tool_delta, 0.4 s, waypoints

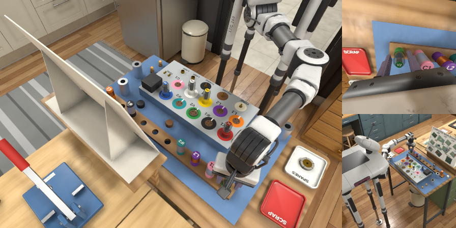R 166 647 228, 0 100 0, -93 0 36, 41. Base. Camera 1572, 0 80 59, 100 0 0

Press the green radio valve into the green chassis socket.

R500500500500500500460 B500500500
